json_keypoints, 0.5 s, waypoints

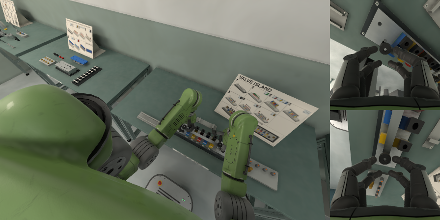R 459 -128 103, 3 -10 -100, 96 29 0, 34, tips 18 -26 147, 18 24 147, -18 15 144, -18 -15 144. L 439 104 104, -9 -6 -99, 56 -83 0, 34, tips 18 25 147, 18 -24 147, -18 -15 143, -18 15 144. Base. Camera 94 37 774, 49 30 -82, 52 -86 0
{"right": {"points": [456.3, -116.5, 222.5, 433.7, -135.7, 103.2, 485.0, -120.3, 103.0], "thumb": [18.3, -25.8, 146.5], "index": [18.4, 23.8, 147.0], "middle": [-18.4, 15.4, 144.0], "ring": [-18.4, -14.8, 143.9]}, "left": {"points": [449.8, 111.2, 223.0, 454.4, 81.5, 103.8, 424.5, 125.8, 103.6], "thumb": [18.3, 25.3, 146.9], "index": [18.4, -24.2, 146.5], "middle": [-18.4, -14.6, 143.4], "ring": [-18.4, 15.1, 143.7]}, "base": [0.0, 0.0, 0.000]}

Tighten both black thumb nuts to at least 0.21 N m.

{"right": {"points": [459.5, -113.3, 222.5, 467.9, -141.2, 102.9, 475.5, -87.3, 103.3], "thumb": [18.3, -24.8, 146.5], "index": [18.4, 25.1, 146.9], "middle": [-18.4, 24.5, 146.3], "ring": [-18.4, -24.7, 146.7]}, "left": {"points": [454.4, 109.4, 222.7, 483.3, 100.4, 103.4, 429.3, 93.4, 103.3], "thumb": [18.3, 26.3, 146.8], "index": [18.4, -24.5, 146.5], "middle": [-18.4, -24.7, 146.7], "ring": [-18.4, 24.1, 146.7]}}
